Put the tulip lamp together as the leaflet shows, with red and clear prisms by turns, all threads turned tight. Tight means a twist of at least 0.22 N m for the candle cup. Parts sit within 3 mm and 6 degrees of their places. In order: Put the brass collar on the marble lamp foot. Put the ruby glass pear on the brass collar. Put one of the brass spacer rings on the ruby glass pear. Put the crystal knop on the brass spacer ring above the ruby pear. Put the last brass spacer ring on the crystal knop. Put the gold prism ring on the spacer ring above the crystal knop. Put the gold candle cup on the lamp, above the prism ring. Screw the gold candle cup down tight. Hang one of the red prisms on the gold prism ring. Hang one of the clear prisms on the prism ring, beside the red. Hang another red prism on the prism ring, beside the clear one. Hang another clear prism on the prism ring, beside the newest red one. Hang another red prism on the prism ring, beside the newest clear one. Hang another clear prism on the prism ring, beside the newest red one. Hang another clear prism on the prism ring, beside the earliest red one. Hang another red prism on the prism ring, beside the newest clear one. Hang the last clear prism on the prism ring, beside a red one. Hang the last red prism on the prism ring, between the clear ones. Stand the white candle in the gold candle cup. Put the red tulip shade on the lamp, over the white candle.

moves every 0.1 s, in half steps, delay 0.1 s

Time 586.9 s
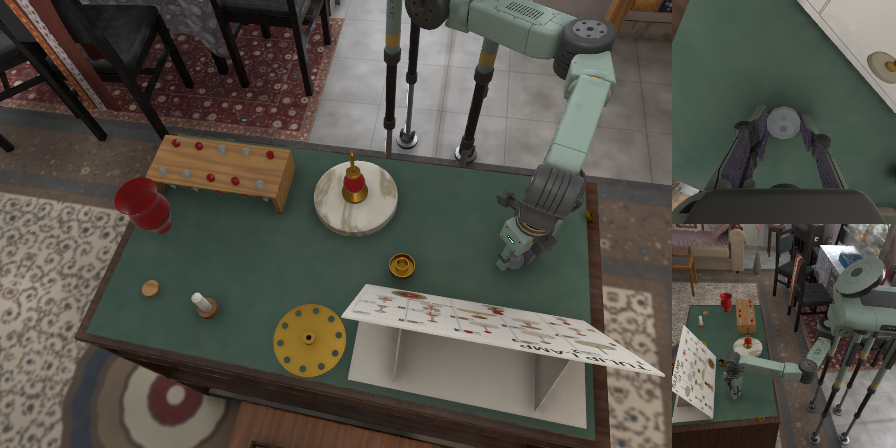C561 R569716346500600499411500455040e605665429

R465420519500516500500
R443422530500520500500
R430434538502522500500
R417444545502524500500
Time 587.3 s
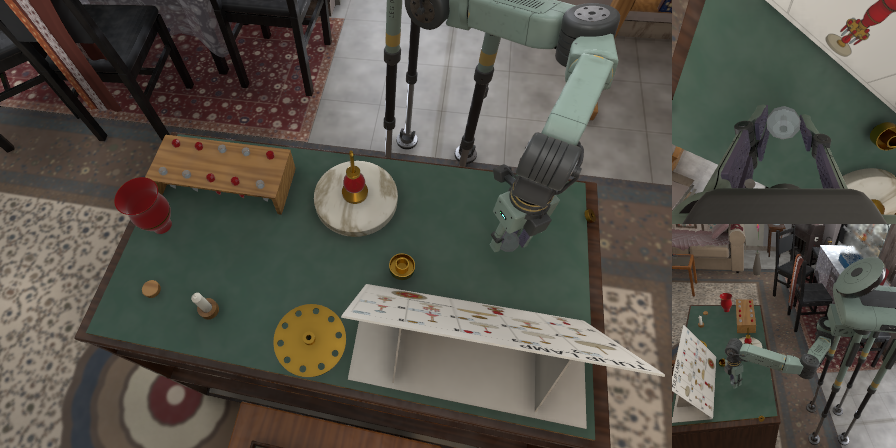C561 R560702351500600499406499467040e602657429

R412452548502524500500
R412456548502524500500
R410458548500524500500
R412458548500524500500
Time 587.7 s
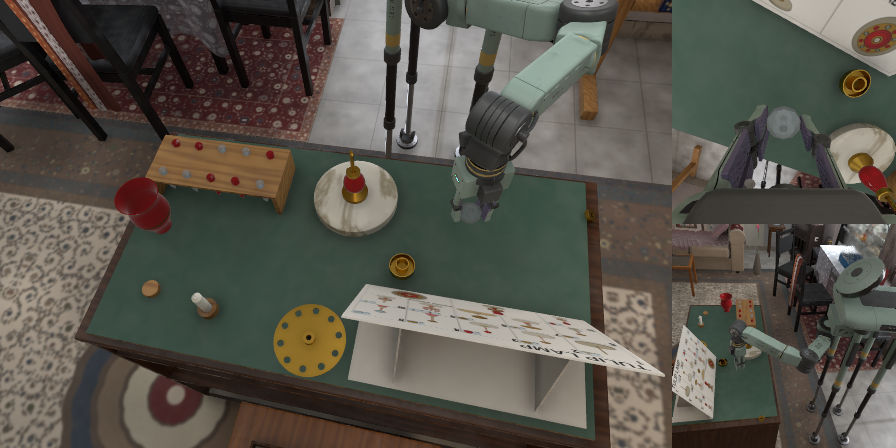C561 R541691361500600499401500485040e598651427

R412458548502526500500
R410456548502526500500
R412458548502524500500
R410458548500524502500
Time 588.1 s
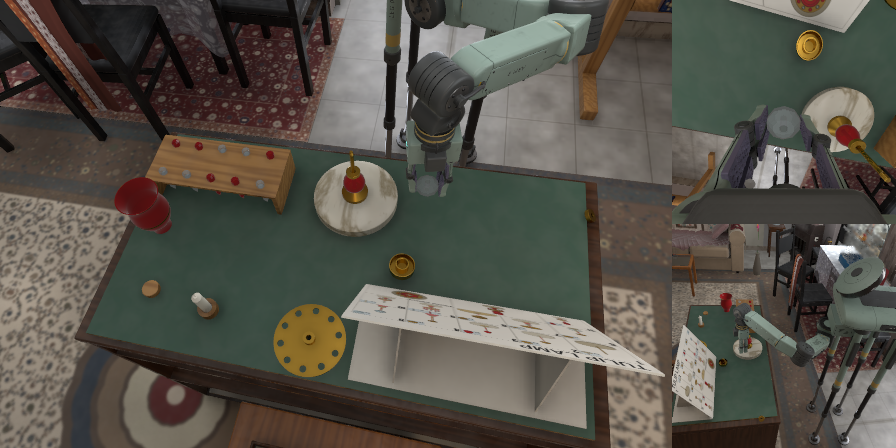C561 R519681373501600500400501507040e589646423

R410458548500524502500
R414460546502522500500
R421466543502518500500e447474486
R430478538500516502500e455478489
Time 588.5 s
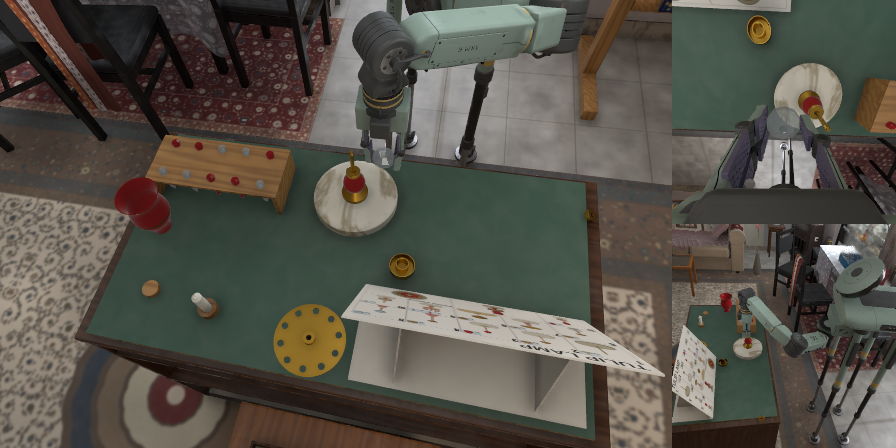C561 R502673382500600500402500522040e577640419

R445492528500512502500
R465506517500508500500
R485514508500504500500
R495512503
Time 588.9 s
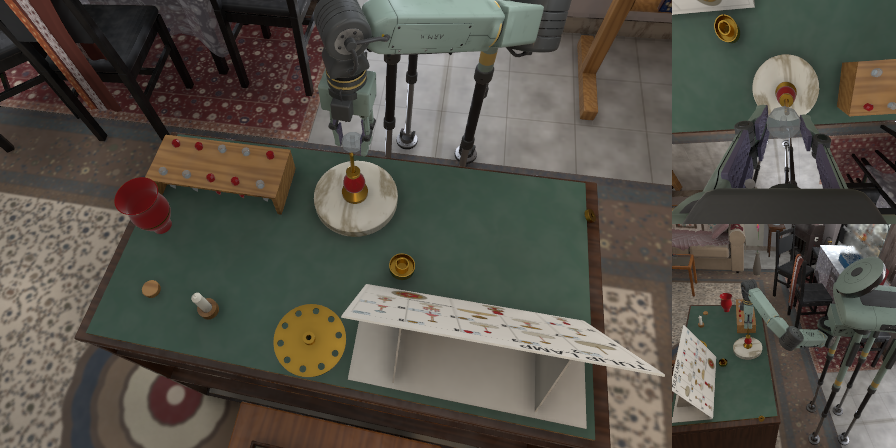C561 R491672388500600499404500530040e572639417

hold
hold
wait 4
R500502500
R500506502
